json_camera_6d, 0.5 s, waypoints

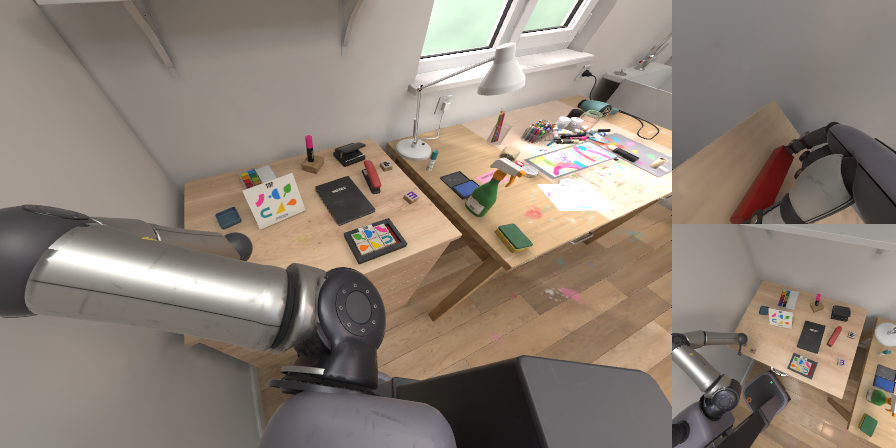R -296 205 586, 0 62 79, -89 36 -28, 53, tips 13 -6 104, 12 82 106, 5 37 58, -8 34 52. Base. Head -83 52. Camera 1410, 0 -62 -79
{"arm": {"position": [-0.296, 0.205, 0.586], "rotation": [0.455, 0.700, -0.550, -0.890, 0.360, -0.278], "gripper": 0.053, "thumb": [0.013, -0.006, 0.104], "index": [0.012, 0.082, 0.106], "middle": [0.005, 0.037, 0.058], "ring": [-0.008, 0.034, 0.052]}, "base": [0.000, 0.000, 0.000], "head": [-1.451, 0.902]}

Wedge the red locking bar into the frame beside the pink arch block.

{"arm": {"position": [-0.252, 0.145, 0.543], "rotation": [0.576, 0.640, -0.509, -0.818, 0.450, -0.360], "gripper": 0.038, "thumb": [0.013, 0.014, 0.107], "index": [0.013, 0.062, 0.107], "middle": [0.005, 0.037, 0.055], "ring": [-0.008, 0.034, 0.049]}, "base": [0.000, 0.000, 0.000], "head": [-1.451, 0.902]}
